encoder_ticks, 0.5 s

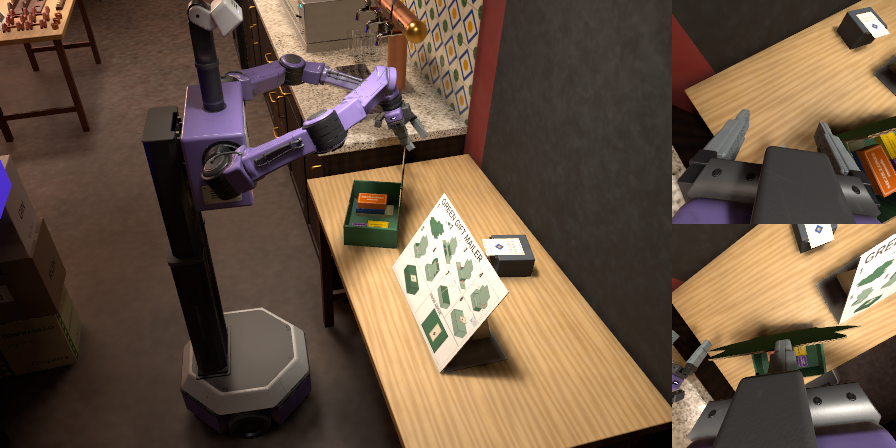R joints 117 11 72 72 -50 -98 105, 608 -29 343, 32 -10 -94, -29 -96 0, 0. L joints 88 43 76 64 -49 -41 -25, 725 233 179, 53 -47 -71, -66 -75 0, 94. Torso joints 808. Base. Camera 188 -1558 1279, 10 77 -62, 99 -15 -3
3375,2171,2863,2869,1474,939,3243,0,3048,2533,2914,2781,1491,1585,1760,94,808,0,0,2048

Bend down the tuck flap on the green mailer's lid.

3376,2184,2848,2937,1453,972,3282,0,3043,2526,2917,2770,1496,1582,1754,94,809,0,0,2048
